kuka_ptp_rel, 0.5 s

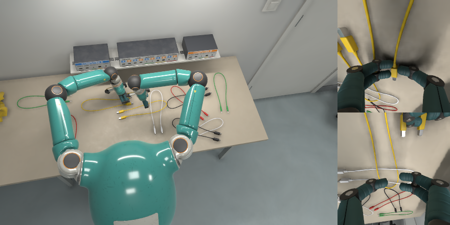R joints 127 57 -87 116 94 -95 82, 458 -136 83, 10 -27 -96, 99 7 9, 21, tips 0 -20 130, 12 18 130, -12 18 130. L joints 122 41 -96 82 -63 63 63, 525 -27 5, -14 -27 -95, 98 5 -16, 9, tips 0 15 130, 12 -9 131, -12 -12 131. Torso joints 354. Base. Camera -239 -7 1347, 42 -17 -89, -19 -98 10

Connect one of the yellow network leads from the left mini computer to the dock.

R: GRIP(21.9)
L: GRIP(0.0)
L: SET_thumb({thumb_x 0.0, thumb_y -26.6, thumb_z -19.6})
L: SET_index({index_x 0.0, index_y 16.7, index_z -13.7})
L: SET_middle({middle_x 0.0, middle_y 21.8, middle_z -14.2})
